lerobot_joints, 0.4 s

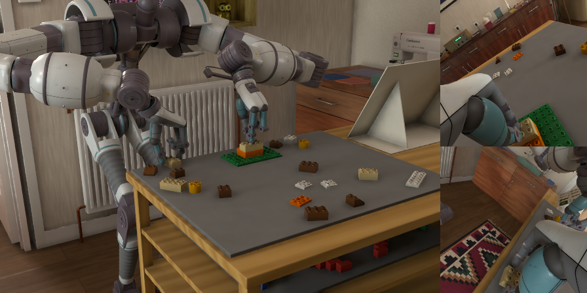R joints 121 66 -101 125 107 -51 -44, 532 -163 35, 1 0 -100, -6 100 0, 22, tips 21 28 153, 22 88 155, 9 54 92. L joints 95 42 -68 130 40 -95 72, 634 59 74, 0 -1 -100, -100 6 0, 0, tips 21 -48 154, 25 -64 155, 9 -54 90. Torso joints 349. Base. Camera 1788 -888 546, -77 55 -32, 59 81 -2
{"right_j1.pos": 120.7, "right_j2.pos": 66.2, "right_j3.pos": -100.9, "right_j4.pos": 125.4, "right_j5.pos": 106.5, "right_j6.pos": -50.6, "right_j7.pos": -44.2, "right_grip.pos": 19, "right_thumb_x.pos": 21.5, "right_thumb_y.pos": 28.3, "right_thumb_z.pos": 153.2, "right_index_x.pos": 22.1, "right_index_y.pos": 88.0, "right_index_z.pos": 155.0, "right_middle_x.pos": 8.7, "right_middle_y.pos": 54.0, "right_middle_z.pos": 92.4, "left_j1.pos": 95.4, "left_j2.pos": 42.3, "left_j3.pos": -67.9, "left_j4.pos": 129.9, "left_j5.pos": 40.1, "left_j6.pos": -94.7, "left_j7.pos": 72.1, "left_grip.pos": 0, "left_thumb_x.pos": 21.0, "left_thumb_y.pos": -47.7, "left_thumb_z.pos": 153.7, "left_index_x.pos": 25.1, "left_index_y.pos": -64.1, "left_index_z.pos": 154.9, "left_middle_x.pos": 8.6, "left_middle_y.pos": -54.4, "left_middle_z.pos": 90.4, "t1.pos": 349.1, "forward.pos": 0.0, "left.pos": 0.0, "turn_left.pos": 0.0}

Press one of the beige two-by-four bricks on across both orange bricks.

{"right_j1.pos": 120.8, "right_j2.pos": 66.1, "right_j3.pos": -100.8, "right_j4.pos": 125.3, "right_j5.pos": 106.6, "right_j6.pos": -50.7, "right_j7.pos": -44.2, "right_grip.pos": 19, "right_thumb_x.pos": 21.6, "right_thumb_y.pos": 27.9, "right_thumb_z.pos": 153.3, "right_index_x.pos": 21.9, "right_index_y.pos": 88.3, "right_index_z.pos": 154.7, "right_middle_x.pos": 8.7, "right_middle_y.pos": 54.0, "right_middle_z.pos": 92.6, "left_j1.pos": 95.1, "left_j2.pos": 42.2, "left_j3.pos": -68.2, "left_j4.pos": 129.7, "left_j5.pos": 39.9, "left_j6.pos": -94.7, "left_j7.pos": 71.9, "left_grip.pos": 0, "left_thumb_x.pos": 24.3, "left_thumb_y.pos": -75.6, "left_thumb_z.pos": 142.7, "left_index_x.pos": 29.9, "left_index_y.pos": -37.3, "left_index_z.pos": 143.3, "left_middle_x.pos": 8.6, "left_middle_y.pos": -53.8, "left_middle_z.pos": 85.3, "t1.pos": 348.4, "forward.pos": 0.0, "left.pos": 0.0, "turn_left.pos": 0.0}
